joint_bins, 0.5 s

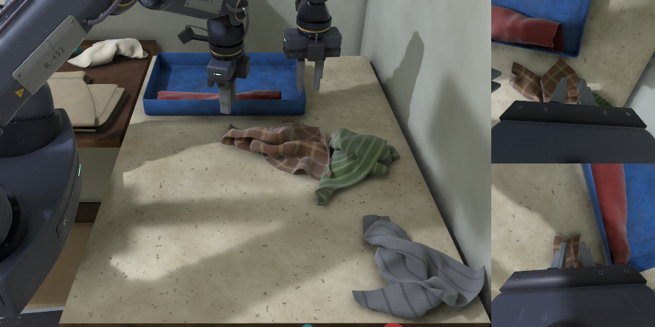R joints -46 74 -2 54 -9 61 73, 469 237 78, 2 11 -99, 39 92 10, 25. L joints 4 58 7 51 -31 73 -82, 645 251 106, 1 5 -100, 100 -2 0, 25. Torso joints 490. Base. Camera 398 -712 611, 9 80 -59, 99 -11 0

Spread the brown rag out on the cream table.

127 140 122 113 130 137 143 58 132 137 140 112 123 138 63 58 128 128 128 128
